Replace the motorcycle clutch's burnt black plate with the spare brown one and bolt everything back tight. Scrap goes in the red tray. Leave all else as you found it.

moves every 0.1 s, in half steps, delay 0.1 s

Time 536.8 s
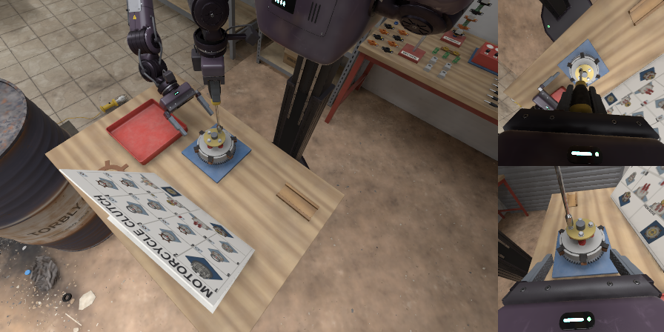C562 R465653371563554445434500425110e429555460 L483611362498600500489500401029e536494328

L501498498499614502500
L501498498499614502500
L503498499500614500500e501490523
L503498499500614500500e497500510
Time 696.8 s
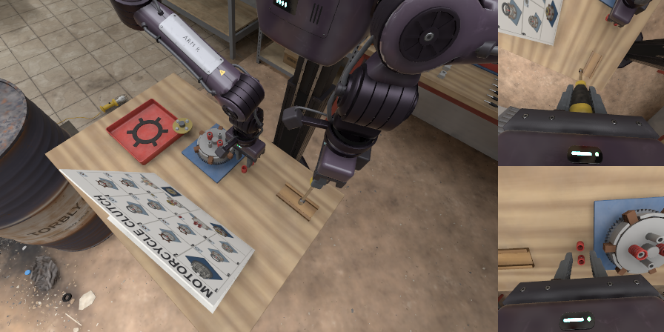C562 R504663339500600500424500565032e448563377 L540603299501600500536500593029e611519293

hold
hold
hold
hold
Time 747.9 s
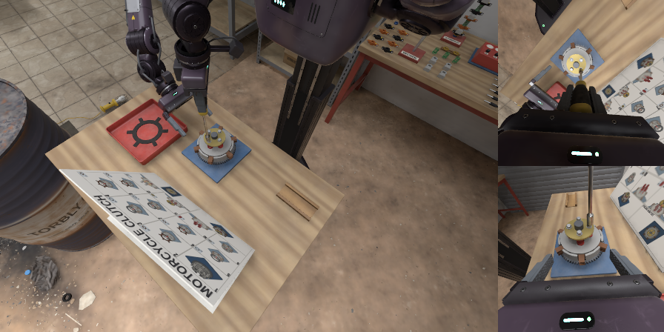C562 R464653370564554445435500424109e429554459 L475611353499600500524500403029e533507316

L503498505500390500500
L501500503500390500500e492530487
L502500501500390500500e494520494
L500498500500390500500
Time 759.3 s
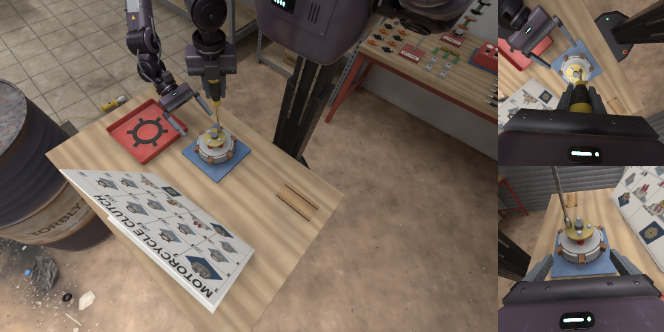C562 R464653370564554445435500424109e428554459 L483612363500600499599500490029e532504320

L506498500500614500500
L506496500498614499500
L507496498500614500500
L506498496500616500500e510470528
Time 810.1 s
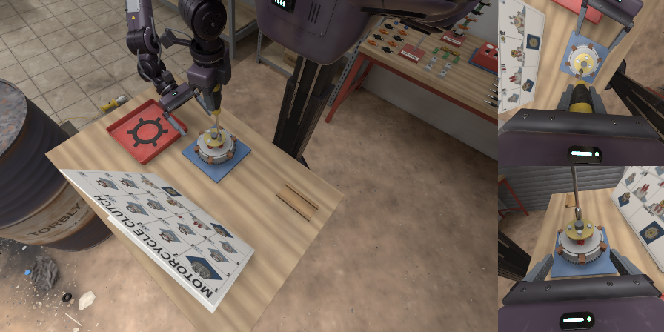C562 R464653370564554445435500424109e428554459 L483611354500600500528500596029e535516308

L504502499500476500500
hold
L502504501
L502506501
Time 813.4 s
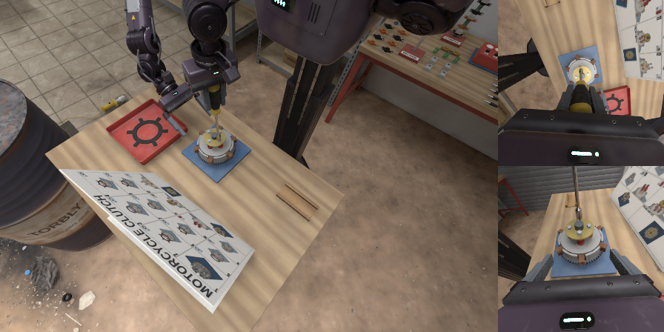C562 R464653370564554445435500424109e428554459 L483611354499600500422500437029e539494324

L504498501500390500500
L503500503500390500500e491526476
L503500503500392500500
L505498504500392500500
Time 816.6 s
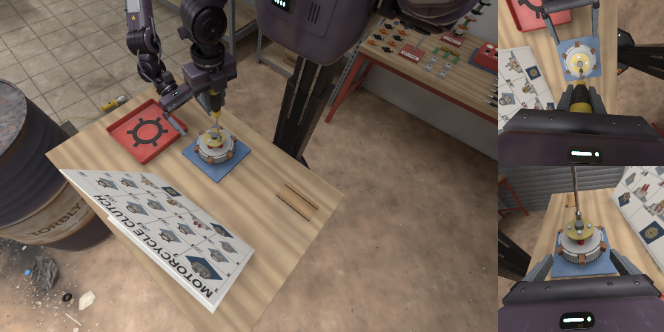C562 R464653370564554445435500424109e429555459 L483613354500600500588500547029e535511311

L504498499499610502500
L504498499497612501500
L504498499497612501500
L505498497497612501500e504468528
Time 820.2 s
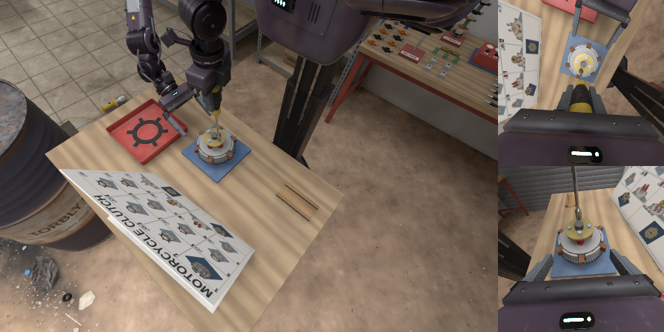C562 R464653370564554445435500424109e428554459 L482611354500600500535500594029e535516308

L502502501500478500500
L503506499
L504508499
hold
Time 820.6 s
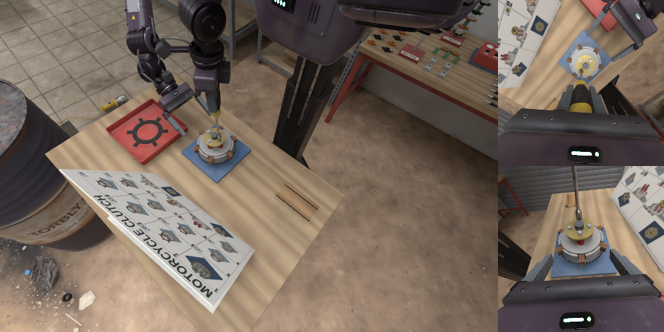C562 R464653370564554445435500424109e429554459 L483612354500600500508500600029e534518307

L502500501
hold
hold
L504498501499546502500e501482509
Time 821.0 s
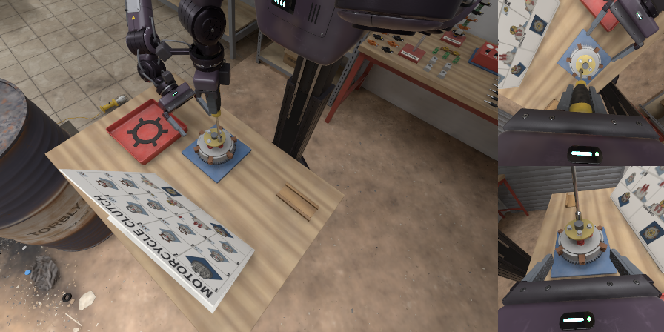C562 R464653370564554445435500424109e428554459 L482613354500600500508500600029e534519307

L504498501499592502500
L503498503499606502500
L503498503499608502500e500470519
L504498501499610502500
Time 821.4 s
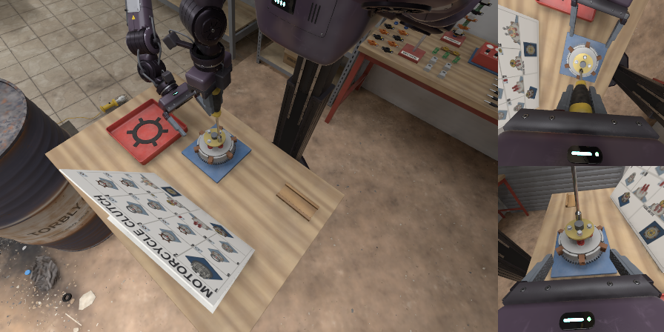C562 R464653370564554445435500424109e429554459 L483613354500600500566500575029e535513310

L506498502499610502500
L506498502497608501500e503470522
L504498501497608501500
L504498499499608502500e503470524
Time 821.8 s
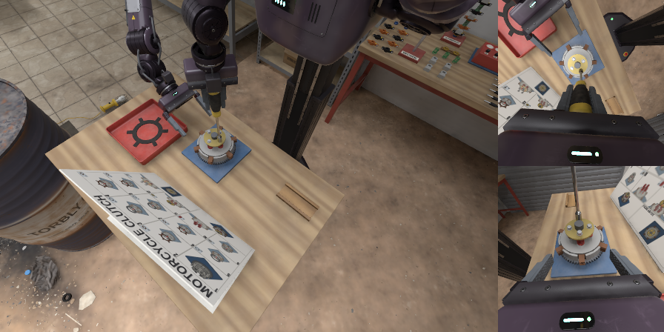C562 R464653370564554445435500424109e429555459 L483613355500600500600500502029e536506314

L504498499499608502500
L504498499499608502500
L504498499497608501500e504472528
L503498497499608502500
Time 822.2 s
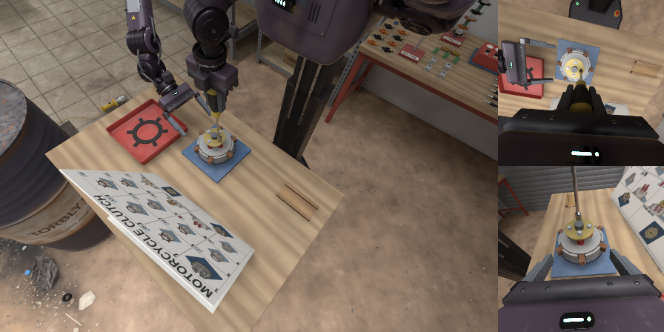C562 R464653370564554445435500424109e428554459 L484613354499600500569501427029e537500319

L503498497499608502500
L503498499497608501500e502474534
L503498499497608503500
L503498497499610502500e503476537
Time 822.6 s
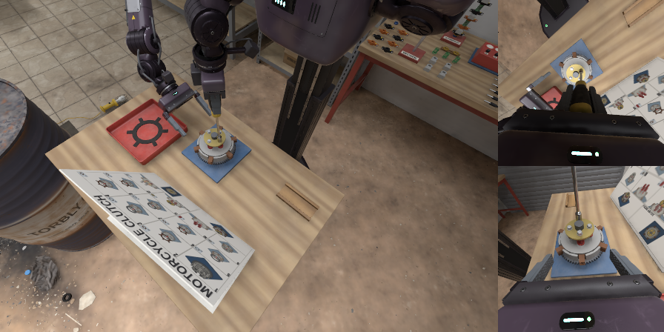C562 R464653370564554445435500424109e428555459 L484613354500600500504500400029e537496324

L501498496499610502500
L501498498497610501500e496492518
L501498498497604501500e495506496
L501498498499568502500
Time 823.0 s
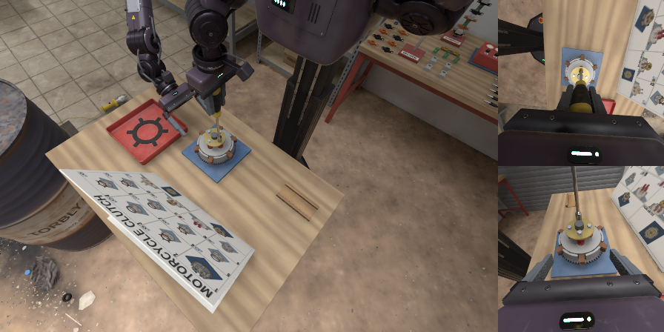C562 R464653370564554445435500424109e428555459 L484613354499600500423500436030e538492329

L503498499499528502500
hold
hold
hold
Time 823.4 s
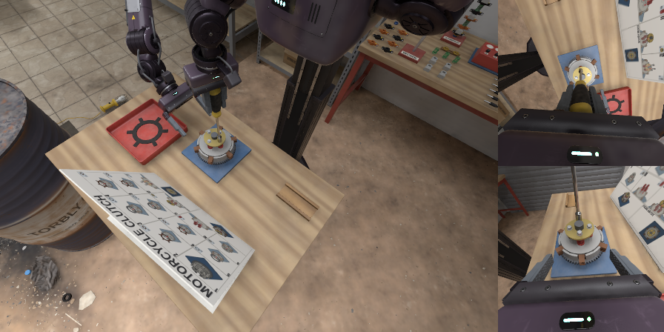C562 R464653370564554445435500424109e428555459 L483613353499600501413500451029e538492329

hold
hold
L502498501
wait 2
L502498501500492500500
L502496501500482500500
L503486499499486502500
L504478499499486502500
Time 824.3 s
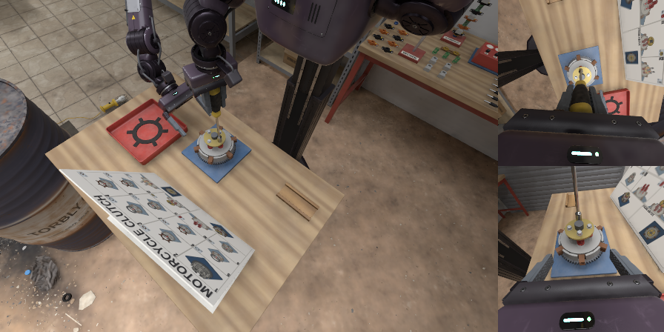C562 R464653370564554445435500424109e428555459 L483613353500600500416500446030e538493329

L504476501499450502500
L505478504502408501500
L503488505502388501500
L498496506502384501500
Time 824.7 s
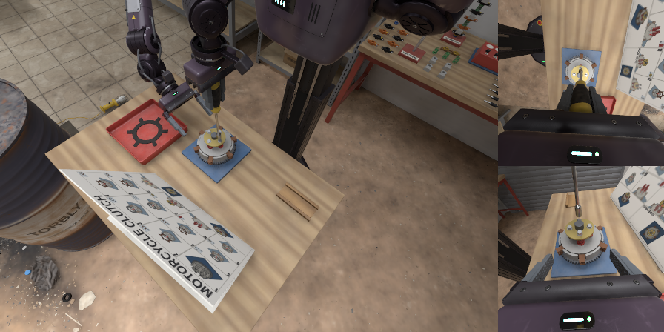C562 R464653370564554445435500424109e429555459 L483609354499600500443500418030e540493325

L493498510500384500500e481530481
L489498515501386498500e476530488
L485498520500386500500e473534491
L485498520500386500500e475536492
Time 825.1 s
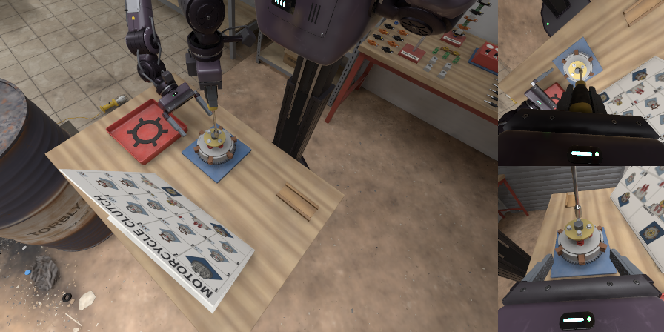C562 R464653370564554445435500424109e428554459 L481608356499600500527500404030e537499319

L483498520502384501500e474536496
L481500519502384501500e473536498
L484500516500386500500e473536500
L487498515500386500500e475536498
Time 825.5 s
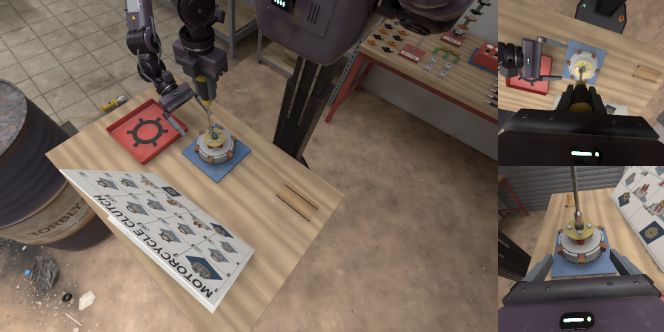C562 R464653370564554445435500424109e429555459 L476608360499600500595501469030e531509318

L490498512500384500500e480534496
L494500506500384500500e483534495
L499506502500384500500e490520499
L503512499500392500500e494514500
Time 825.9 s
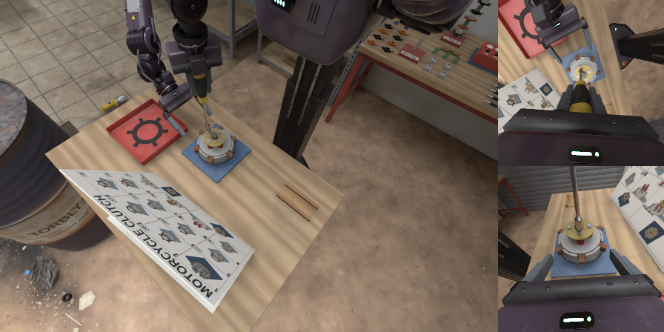C562 R464653370564554445435500424109e428554459 L474608362500600500590500544030e528515317

L503510499500434500500e494512500
L502506501
L502504501500508500500
L504504501500520500500
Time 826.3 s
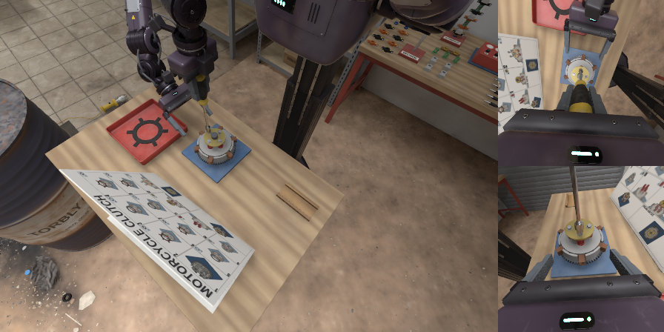C562 R464653370564554445435500424109e428554459 L473611362500600500557500582030e527517317

L504506501499524502500
L504508501499524502500
L504508499500516500500
L504508499
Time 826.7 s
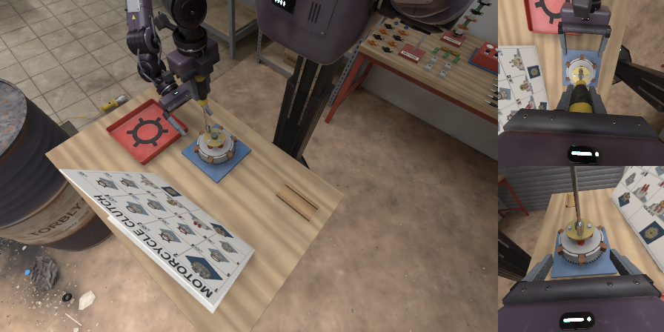C562 R464653370564554445435500424109e428554459 L473611362500600499570501572029e527516317

hold
hold
L506500500502480501500
L506494500502462501500
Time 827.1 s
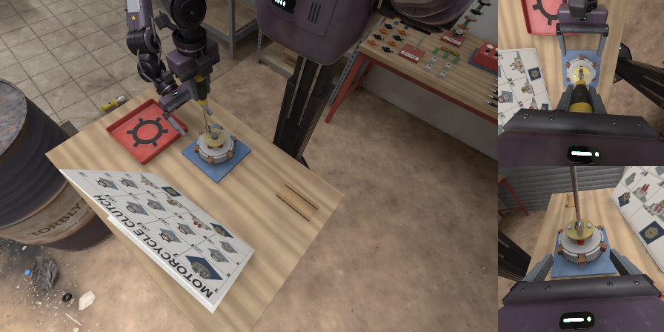C562 R464653370564554445435500424109e428555459 L473611362500600500570500571029e527516317

L506496500502472501500
L504500499500492500500
L504504501500510500500
L504504501499520502500
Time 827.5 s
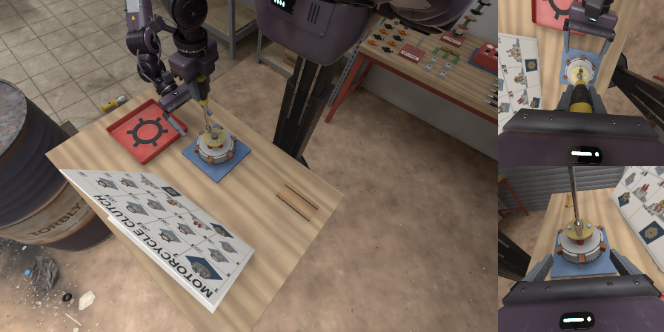C562 R464653370564554445435500424109e428554459 L474611362500600501557500582029e527518315

L504504501499524502500e499490508
L504506501500524500500
L504506501500516500500
hold
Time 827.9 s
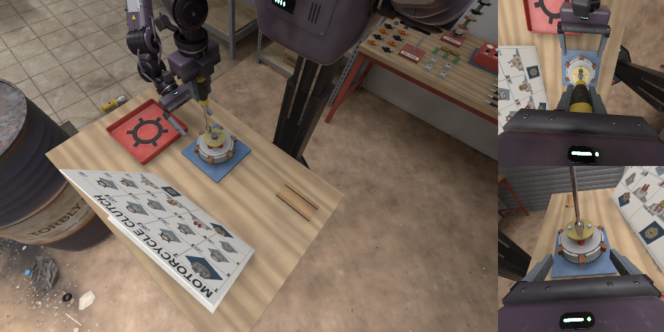C562 R464653370564554445435500424109e429555459 L474611362500600500569500572029e527516317

hold
hold
hold
hold
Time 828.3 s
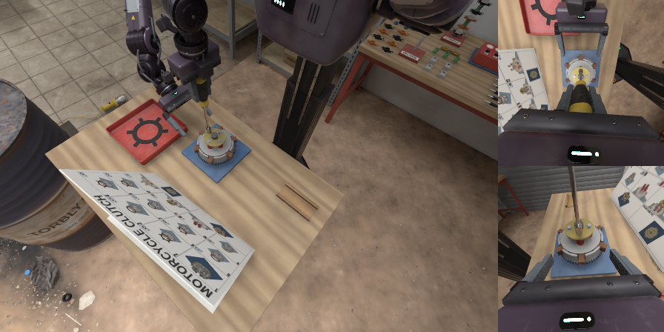C562 R464653370564554445435500424109e429555459 L474612362500600500571500571029e527516316

hold
L504498501
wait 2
L506498502500546500500
L506498502500594500500
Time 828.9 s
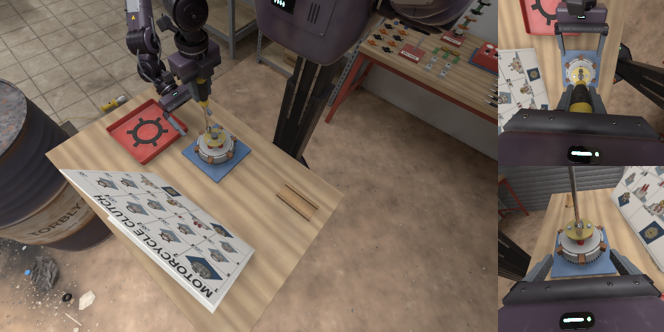C562 R464653370564554445435500424109e429555459 L474612362500600500574500567029e527516317

L506498502500608500500e504470520
L506498502500608500500
L506498500500610500500
L506498500500610500500e504468527
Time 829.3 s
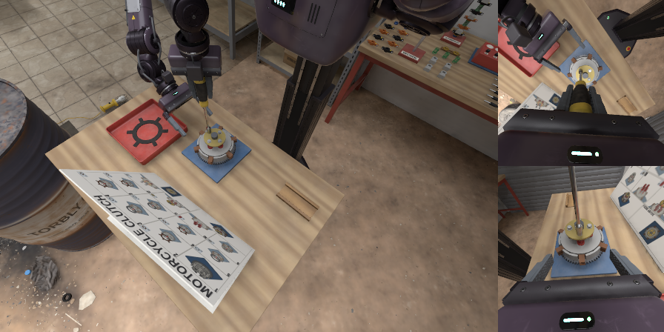C562 R464653370564554445435500424109e429555459 L474612362500600500600500492029e528510320

L504498499500610500500
L504496499500610500500
L504496499499608502500e505470531
L504496499499608502500
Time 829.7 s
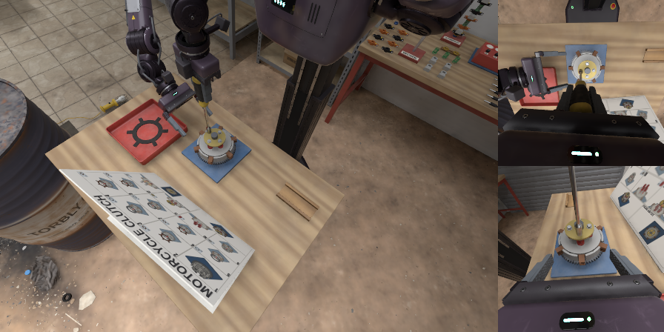C562 R464653370564554445435500424109e429555459 L475612362500600500561500421029e530503325

L502498501499610502500
L502498501499610502500e502486521
L503498499499610502500e501498504
L503498499502610501500e501502498
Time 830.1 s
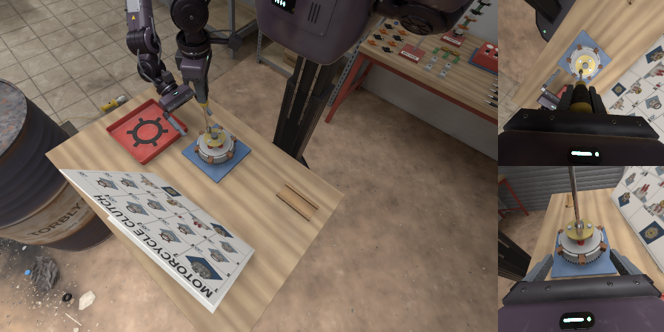C562 R464653370564554445435500424109e428555459 L475612362500600499471499404029e531498332

L501498498502608501500e499502497
L502498501502610501500e498502499
L502498501502610501500e497500501
L502498501502610501500e498502499
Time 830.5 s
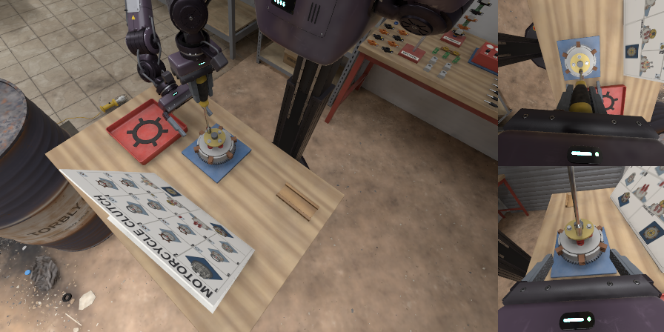C562 R464653370564554445435500424109e428554459 L474612361500600500410500457029e531497332

L501498503502610501500e497506495
L501498503500610500500e497506495
L501498503500610500500e498504499
L502496501502602501500e499504497
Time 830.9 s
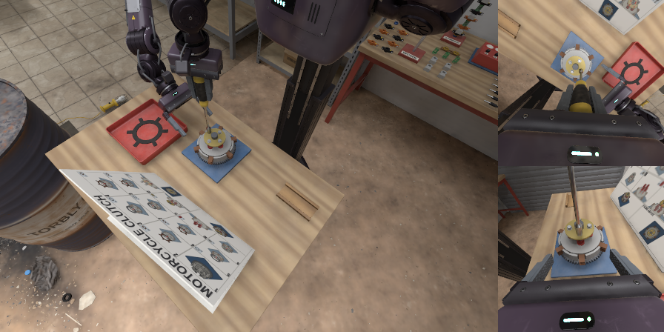C562 R464653370564554445435500424109e429555459 L474612362500600499407500538029e531498332

L504488501502556501500
L504482501502500501500
L504486501502444501500
L504494499502404501500
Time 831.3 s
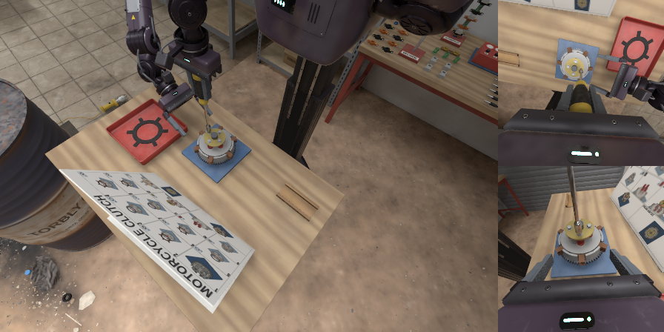C562 R464653370564554445435500424109e428555459 L474610362499600500410499543029e532498330

L504500499500390500500
L504500499500386500500
L506500502500386500500
L506498502500386500500
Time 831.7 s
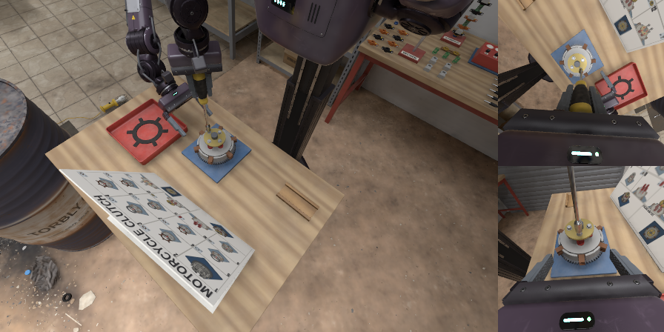C562 R464653370564554445435500424109e428555459 L474610361499600500404499470029e531503324

L506498502500386500500
L506498502500386500500
L504498501500386500500
L504498501500386500500e493522489
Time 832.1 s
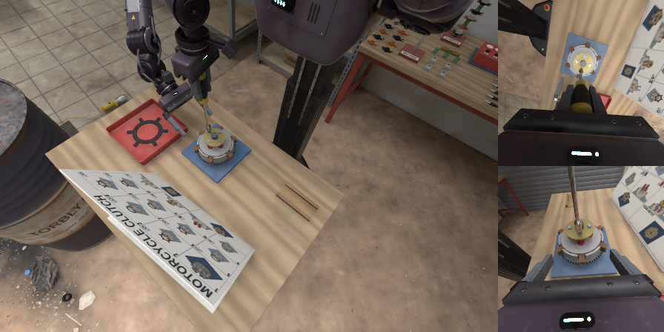C562 R464653370564554445435500424109e428555459 L475610362500600500461500408029e529510318

L504500501500386500500
L503500503500386500500
L503498503500386500500e496510499
L501498503500386500500e497502503
